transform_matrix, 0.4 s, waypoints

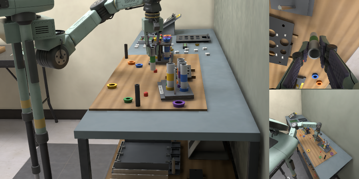R 620 -209 153, 2 9 -100, -96 29 0, 22. Base. Camera -180 -1604 502, 43 85 -31, 89 -46 -5
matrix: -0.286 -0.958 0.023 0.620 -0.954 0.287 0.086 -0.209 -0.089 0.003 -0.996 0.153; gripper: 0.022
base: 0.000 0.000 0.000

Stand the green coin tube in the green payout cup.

matrix: -0.369 -0.929 0.042 0.615 -0.923 0.371 0.104 -0.322 -0.112 0.000 -0.994 0.165; gripper: 0.000
